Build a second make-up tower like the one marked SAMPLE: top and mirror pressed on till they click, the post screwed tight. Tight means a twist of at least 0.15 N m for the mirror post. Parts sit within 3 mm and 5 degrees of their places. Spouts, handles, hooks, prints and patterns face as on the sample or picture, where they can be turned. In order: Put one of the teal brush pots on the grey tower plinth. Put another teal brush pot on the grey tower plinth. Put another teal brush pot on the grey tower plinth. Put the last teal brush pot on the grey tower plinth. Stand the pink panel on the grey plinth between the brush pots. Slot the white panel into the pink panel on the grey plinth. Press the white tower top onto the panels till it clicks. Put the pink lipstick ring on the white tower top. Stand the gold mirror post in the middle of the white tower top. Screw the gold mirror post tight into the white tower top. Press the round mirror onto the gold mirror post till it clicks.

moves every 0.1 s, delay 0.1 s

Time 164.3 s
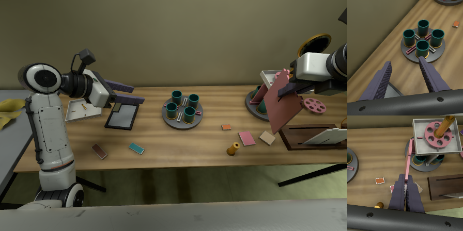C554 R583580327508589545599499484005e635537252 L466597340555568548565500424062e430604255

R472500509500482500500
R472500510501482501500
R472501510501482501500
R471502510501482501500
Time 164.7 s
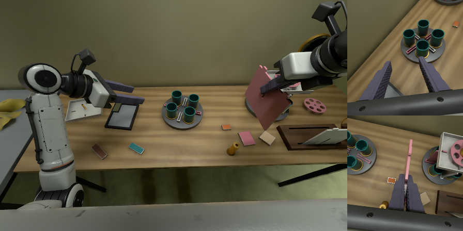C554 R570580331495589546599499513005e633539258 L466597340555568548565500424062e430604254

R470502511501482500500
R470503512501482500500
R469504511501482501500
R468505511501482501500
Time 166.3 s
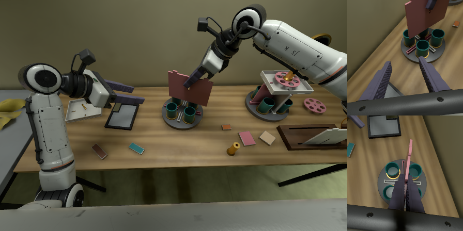C554 R510595352454587516533500594005e598552294 L466597340555568548566500424062e430604254

R496528501
R500523500
R501516500
R501508500
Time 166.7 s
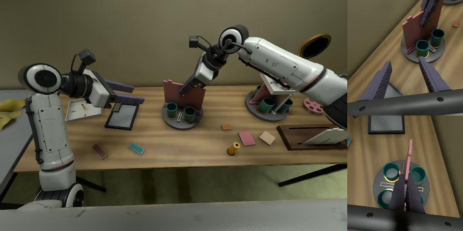C554 R507606353453587514528500596005e595557294 L466597340555568548565500424062e430604255

hold
hold
R500499500
hold
R500502500
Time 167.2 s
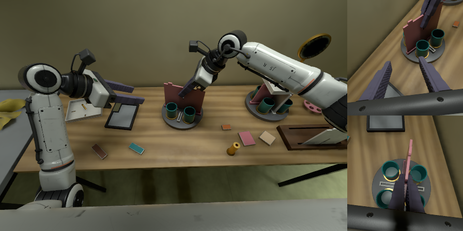C554 R507609353453587514528500596005e595558293 L466597340555568548565500424062e430604255

R500504499499500501500
R500505499
R501505500
R500506500
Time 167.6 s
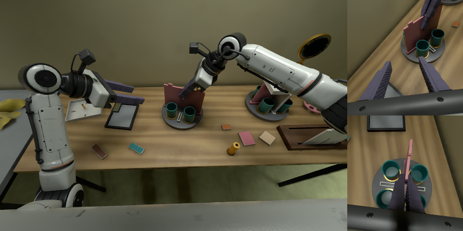C554 R507610353452587514528501596005e595558293 L466597340555568548565500424062e430604255

R500507500
R500505500
R500504500
hold
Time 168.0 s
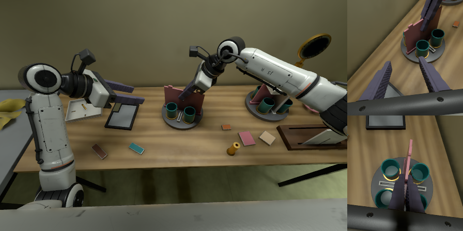C554 R507613353452587514528501596005e595559293 L466597340555568548565500424062e430604255

hold
R500500500500500500520
hold
hold
hold
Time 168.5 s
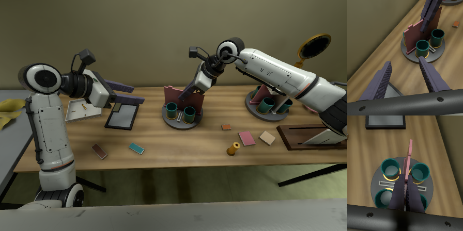C554 R507613353452587514528501596009e594560293 L466597340555568548565500424062e430604255

hold
hold
hold
hold
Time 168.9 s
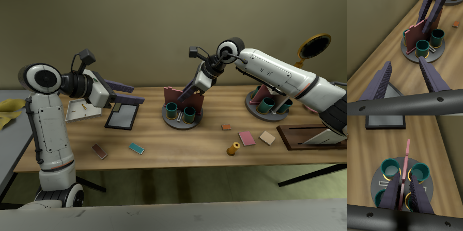C554 R507613353452587514528501596025e594560293 L466597340555568548565500424062e430604255

R503495499 L495500500
R507487498 L489500500
R512476497500501500500 L479500499
R516468495500503500500 L470500499
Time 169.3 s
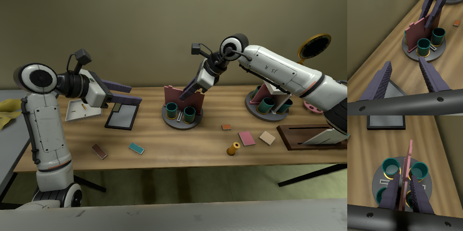C554 R509609353452587514529501596025e596559293 L463597340555568548565500424062e429603254

R518461494500509501500 L466500499
R518457494500515502500 L468500499
R517458495500517502500 L477500499e483497497
R516461496499517502500 L486500500e484497497
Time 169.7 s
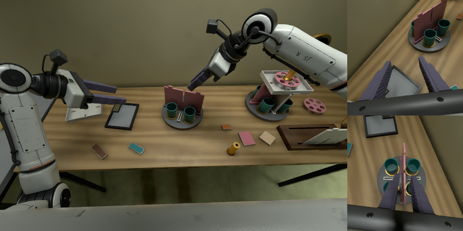C554 R517591350454586522544501590025e604552290 L449597339555568548565500424062e422602254

R515462496499518502500 L493500500e491498498
R515462496500518502500 L498500500
R515464495501518502500
R516465494501518502500
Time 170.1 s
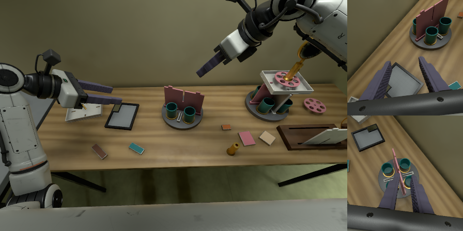C554 R524574349459584535567502574025e610545287 L446597339555568548565500424062e418602253

R518466494500518501500
R520467494500518501500
R521470492501517501500
R523471491501517501503
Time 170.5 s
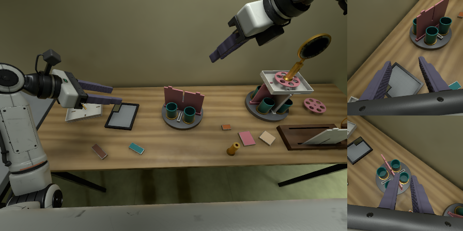C554 R533559346468583546585503553025e614538285 L446597339555568548565500424062e418602252

R526473490501518500500
R528476489501518500505
R531479488501518499500
R534482486501518499503
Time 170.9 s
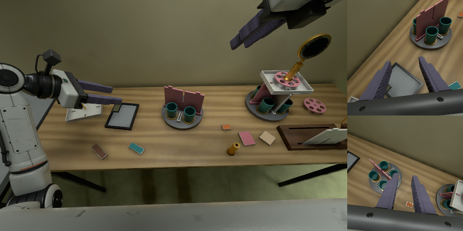C554 R545548341481581555596503528030e617532281 L446597339555568548565500424062e418602253

R536486486501518499500e511489486
R539489487500518499500e512487483
R541492488500518498500e514487480
R543495490500518499500e514488477
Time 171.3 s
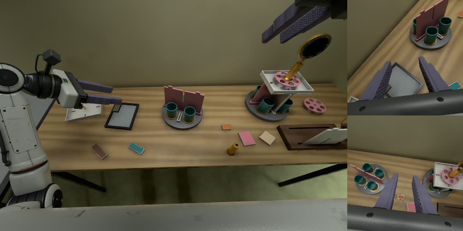C554 R561542335499581559600502500033e622526275 L446596339555568548565500424062e418602253

R545499491499518499500e514496478
R547503493499518499500e513502479
R548508495499518500500
R548511496500518500500
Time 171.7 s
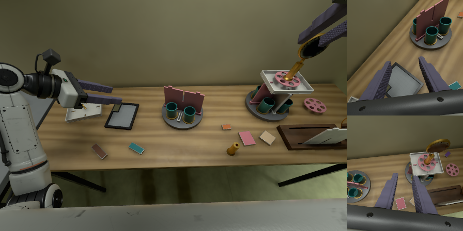C554 R582542332515581557596501473033e629524265 L446596339555568548565500424062e418602253

R544517494500518499500
R539522493501518499500
R534525493501518499500
R530527492501518499500
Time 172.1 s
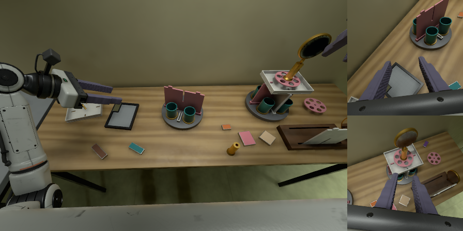C554 R601550329531581551585501447033e634528256 L446596339555568548565500424062e418601253

R527529490502518498500
R525531489502518498500
R523532489501518498500
R521534489501518498500
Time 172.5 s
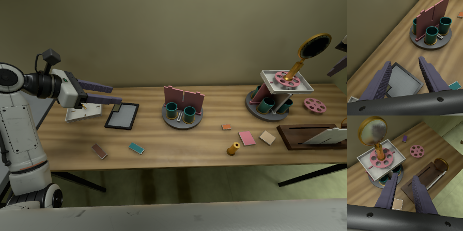C554 R613563325545579542567501426033e636532250 L446596339555568548565500424062e418601253

R520535488502518497500
R519535487501518497500
R517535487501518497500
R516536487501518497500
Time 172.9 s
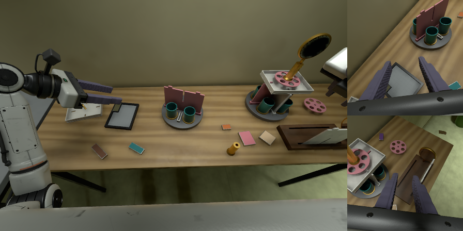C554 R622579320559576529544500410033e636535249 L446596339555568548565500424062e418601253

R516536486501518497500
R515536486501517497500
R514534487500516497500e497506509
R513530489500515498500
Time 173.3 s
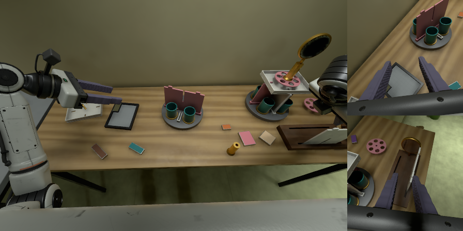C554 R629595314568572513518500402033e635539251 L446596339555568548565500424062e418601253

R509521493500511499500
R505514494500506499500
R502506497
hold
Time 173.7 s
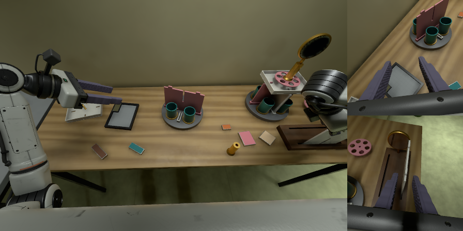C554 R632604311571570503504500400033e634541254 L446596339555568548565500424062e418602253

hold
hold
R503503500
R508508500
R514515501500501500500
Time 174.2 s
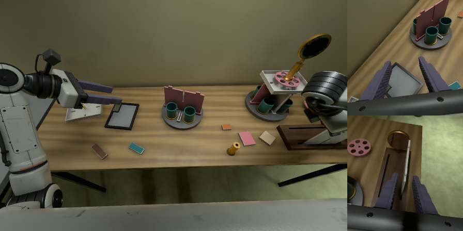C554 R633605311571571503504500400033e634541254 L446596339555568548565500424062e418602253

R519520501
R520520500
R517517500500500501487
R513513501
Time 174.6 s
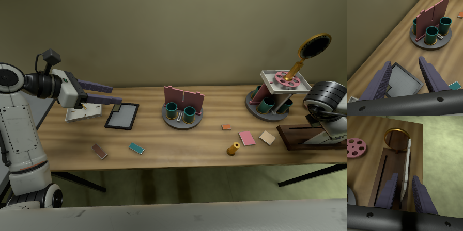C554 R641613311571571502503500400033e635542251 L446596339555568548565500424062e418602253

R508508501
R504504500
hold
hold
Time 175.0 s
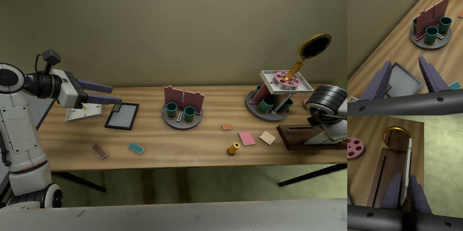C554 R644616311570571502503500400020e635542250 L446596339555568548565500424062e418602253

R499500500500500500480
hold
hold
hold
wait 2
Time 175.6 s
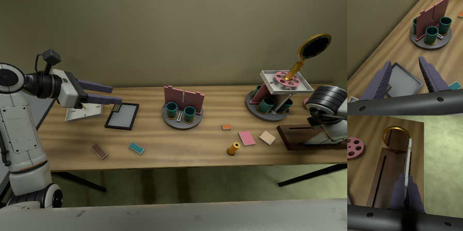C554 R644616311570571502503500400005e635542250 L446596339555568548565500424062e418602253

R500494500
R500488500
R500483500
R499480500
R494478502500497500500
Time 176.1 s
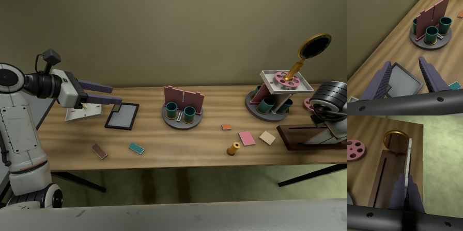C554 R644612311570571502503500400005e636541249 L446596339555568548565500424062e418602253

R487478505500494500500
R478476508500489500500
R469475511500485501500
R465476512499484501500
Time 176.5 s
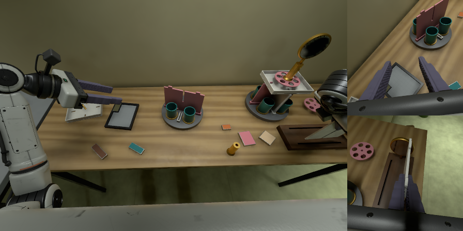C554 R638602313569572510513500401005e636539248 L446596339555568548565500424062e418602253

R463477513499483501500
R463478512500482501500
R463478512500482501500
R464476511499483501500e498495510
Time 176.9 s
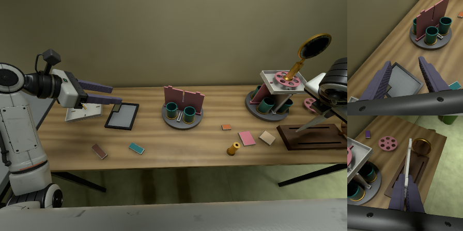C554 R622591318563573527539500408005e635538250 L446596339555568548565500424062e418602253

R465475510499483501500e497491511
R465475509499483501500e497493510
R465475509499483501500
R465474508499483501500
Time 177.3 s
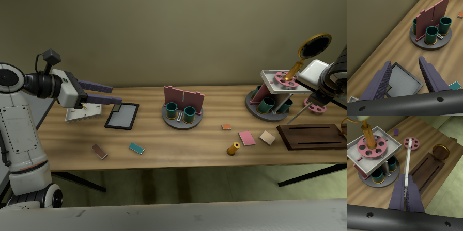C554 R606580323553574541562500422005e634536255 L446596339555568548565500424062e418602253

R465473507499482501500
R462473507499482501500
R458476508500483500500
R454482510501485499500e483489530
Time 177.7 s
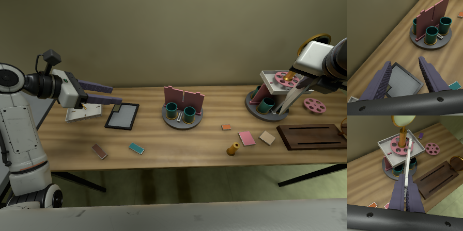C554 R590569326539576552581499441005e631533262 L446597339555568548565500424062e418602253

R450488512502487499500e478484534
R449495512503490499500e474477534
R449501512503493499500e469473534
R450504513503495499500e466471532
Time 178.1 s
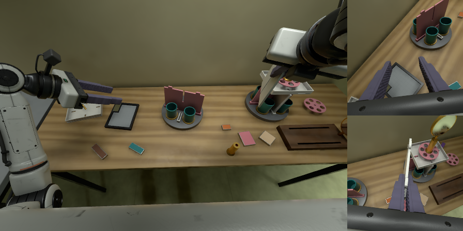C554 R568563330529574561591499458005e621526276 L446597339555568548565500424062e418602252

R451505514502495500500e461471528
R451506515502496500500e460472525
R452508515501496500500e457482524
R452509515501496501500e458493522
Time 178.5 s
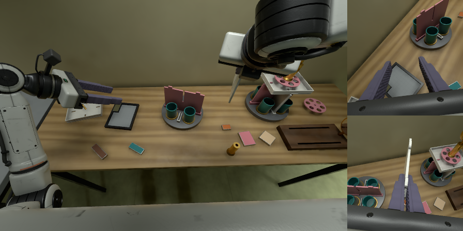C554 R546565336526571565593499464005e604513289 L446597339555568548566500424062e418602253

R452510516501497501500
R452510516500497501500
R453510515500497501500
R457513514
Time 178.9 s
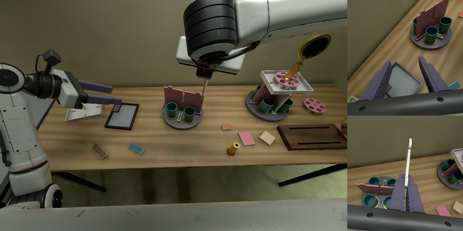C554 R525570343523571567595499469005e584512299 L446597339555568548566500424062e418602252

R464515512501498501500
R477515508
R490513503
R498507501
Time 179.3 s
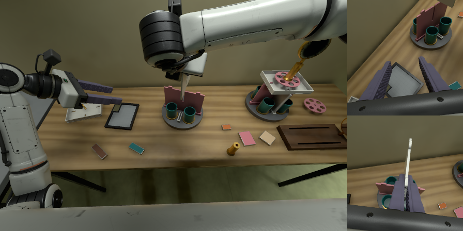C554 R509576348521571567596500471005e570517303 L446597339555568548566500424062e418602252

hold
hold
hold
hold
hold
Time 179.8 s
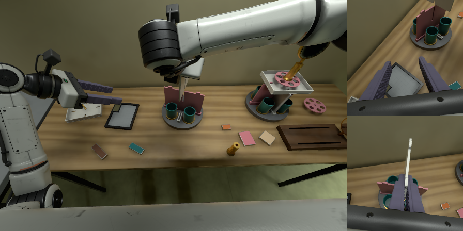C554 R508578348520571568596500471005e569518303 L446597339555568548565500424062e418602253

hold
R501499500
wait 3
R499505499500499500500
R499512499
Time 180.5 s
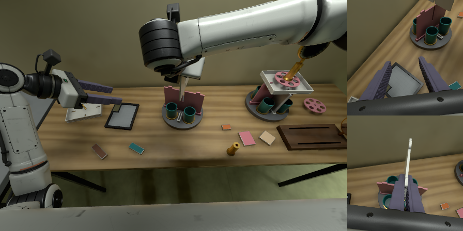C554 R509578348520571568596500471005e569518303 L446597339555568548565500424062e418602253

R499520499
R499527499
R500530500
R500529500e496512502
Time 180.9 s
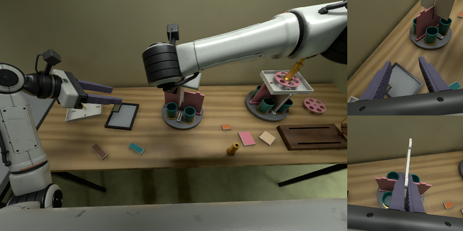C554 R508588348520571568596500472005e569522304 L446597339555568548565500424062e418602253

R500524499
R500520499
R500522500
R500524500
